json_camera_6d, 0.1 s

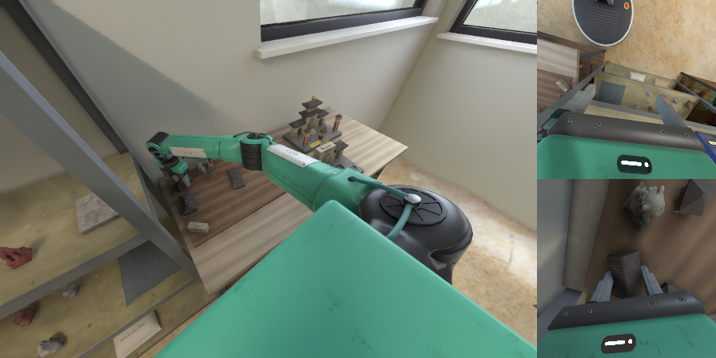R -386 14 800, 0 66 75, 93 27 -24, 51. L -382 220 147, 0 67 74, -75 49 -44, 110. Base. Head -41 48. Camera 1478, 0 -67 -75
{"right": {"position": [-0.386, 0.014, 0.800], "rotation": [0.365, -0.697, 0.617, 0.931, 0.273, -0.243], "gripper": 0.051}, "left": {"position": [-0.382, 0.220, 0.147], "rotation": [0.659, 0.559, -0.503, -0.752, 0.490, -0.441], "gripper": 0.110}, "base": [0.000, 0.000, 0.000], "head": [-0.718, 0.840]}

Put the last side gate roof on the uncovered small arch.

{"right": {"position": [-0.385, 0.007, 0.792], "rotation": [0.365, -0.697, 0.617, 0.931, 0.273, -0.243], "gripper": 0.041}, "left": {"position": [-0.382, 0.220, 0.147], "rotation": [0.659, 0.559, -0.503, -0.752, 0.489, -0.442], "gripper": 0.110}, "base": [0.000, 0.000, 0.000], "head": [-0.718, 0.840]}
